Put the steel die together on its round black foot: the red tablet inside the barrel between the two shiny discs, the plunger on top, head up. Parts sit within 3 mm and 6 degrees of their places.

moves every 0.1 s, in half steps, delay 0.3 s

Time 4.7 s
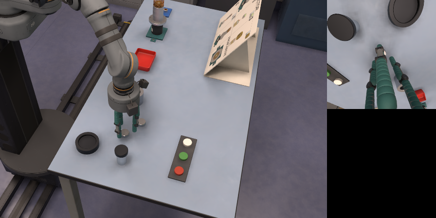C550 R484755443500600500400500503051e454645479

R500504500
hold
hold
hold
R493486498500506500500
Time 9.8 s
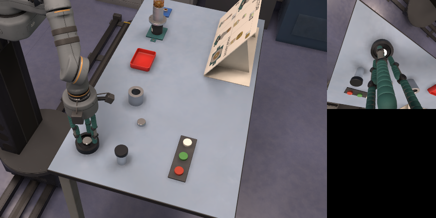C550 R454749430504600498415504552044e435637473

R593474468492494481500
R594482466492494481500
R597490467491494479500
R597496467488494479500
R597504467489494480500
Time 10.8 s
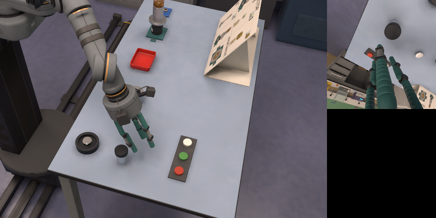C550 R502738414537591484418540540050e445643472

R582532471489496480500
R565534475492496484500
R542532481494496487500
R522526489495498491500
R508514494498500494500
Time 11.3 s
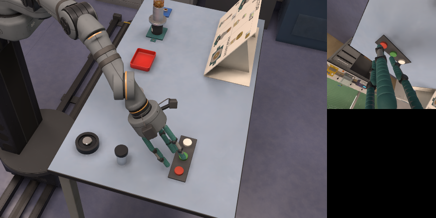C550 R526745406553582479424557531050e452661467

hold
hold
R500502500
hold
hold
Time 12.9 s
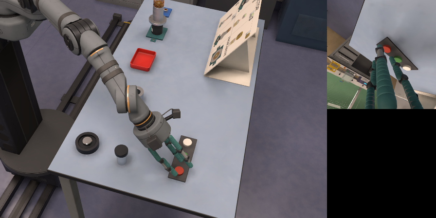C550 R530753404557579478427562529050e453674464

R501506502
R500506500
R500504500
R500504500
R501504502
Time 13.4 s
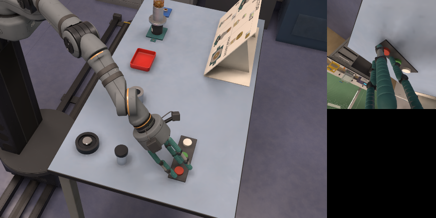C550 R530755404557579478427562529050e453676464

R500504500
R500504500
hold
R500500500
hold
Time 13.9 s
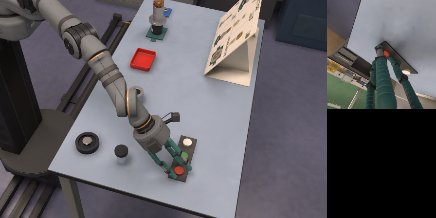C550 R530756404557579478427562529050e453677464

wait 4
R500500500500500500484
R500498500
hold
hold
hold
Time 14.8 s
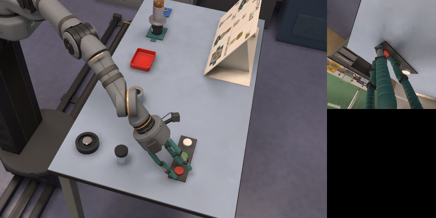C550 R530756404557579478427562529049e453677464

hold
R500480500500498500500
R494460502500494500500
R472446510500486500500
R449444516498476501500
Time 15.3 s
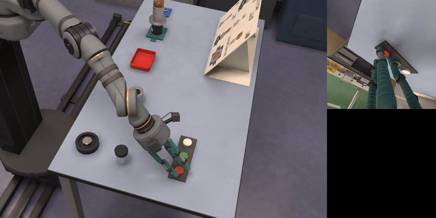C550 R530756404557579478427562529037e453677464

R429450524500470500500
R415460532500466500500
R406470534501464502500
R404478535501464502500
R403486533501464502500
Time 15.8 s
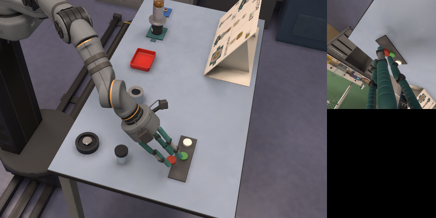C550 R520743408560578486423562516037e447661464

R401490535503464503500
R400494536504464502500
R399498534503464500500
R399504534501464502500
R399510534503464503500
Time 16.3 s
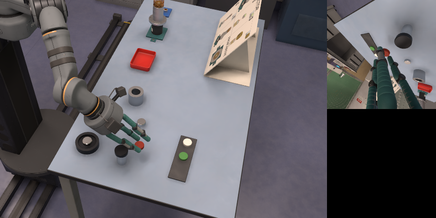C550 R494737417561579506422562490037e432649461

R400518536503464503500
R406526534501466502500
R418538529501468502500
R435546522504472502500
R463542512503480500500
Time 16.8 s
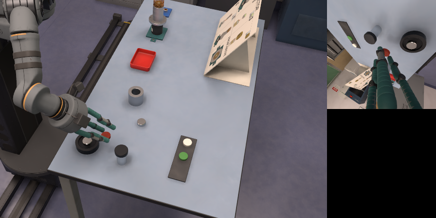C550 R467738426556579525429561465037e418645455

R484534506501486502500
R495518504
hold
hold
R500500500
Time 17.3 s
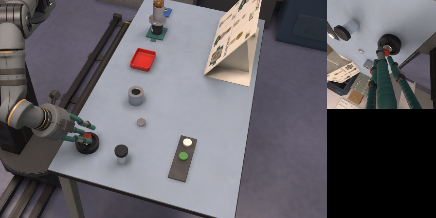C550 R453748431549578538439562451037e412652448

R500504500
R500508500
R499508498
hold
R500502500
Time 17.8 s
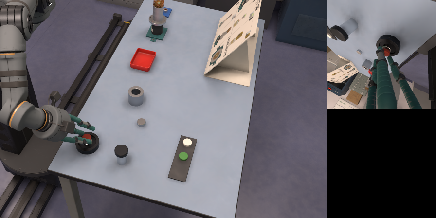C550 R453749431548579538438562451037e412653448

R501504502
R500504500
R500504500
R500500500
hold
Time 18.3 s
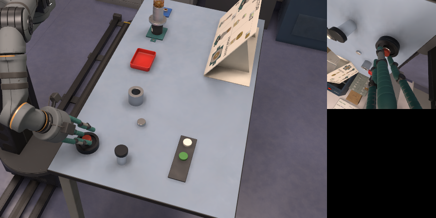C550 R453750431548579538438562451037e412654448

hold
hold
hold
hold
R500500500500500500511
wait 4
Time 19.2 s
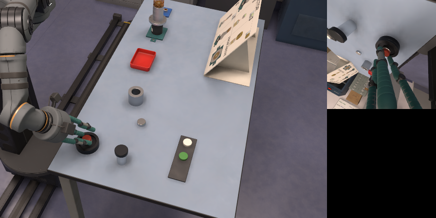C550 R453750431548579538438562451038e412654448

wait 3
R508490504498502504500
R520482509495506509500
R538482521491510515500
R553488529490512519503
R562492534489514522500
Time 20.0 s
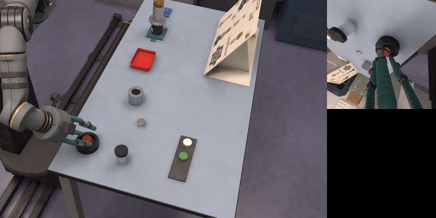C550 R453749431548579538437561451048e413652448

R566496536489516525500
R569498537488516526500
R569500537488516526500
R568502535486516524500
R569506537486516524500
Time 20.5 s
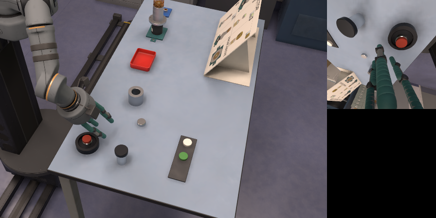C550 R467747439536590524422543455051e428641464

R569508537488518526500
R568510535489518525500
R559514531489516522500
R550516526490512519500
R532516517492510512500
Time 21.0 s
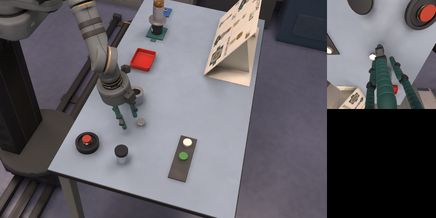C550 R486748449516598509408518464051e448639482

R519516510494506508500
hold
R503502500
hold
R500500500
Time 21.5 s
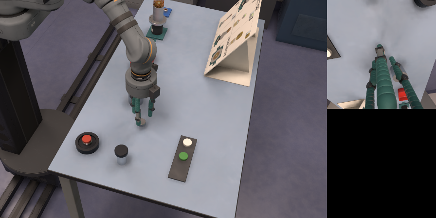C550 R498752455500600500404500474051e461646490

R500502500
R500508500
R497516500
R497522500500502500500
R499526498
R502522499
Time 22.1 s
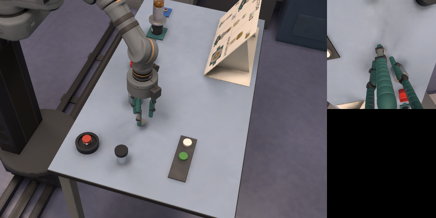C550 R498753455500600499404500474051e462647490

R500514500500500500476
R500508500
R500504500
hold
hold
